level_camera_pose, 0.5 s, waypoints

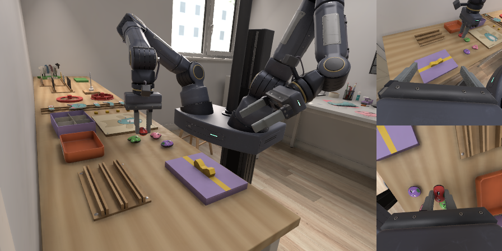R -133 256 686, 0 100 0, -93 0 -36, 25. L 174 160 555, -82 57 -2, -2 0 100, 110. Base. Camera 1115, 2 32 95, 100 -7 0
R467564422500600500407500464025 L544540389418557498498500600110 B500500500

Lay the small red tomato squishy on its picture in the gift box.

R447553436500600500407500464025 L543540389418557498498500600110
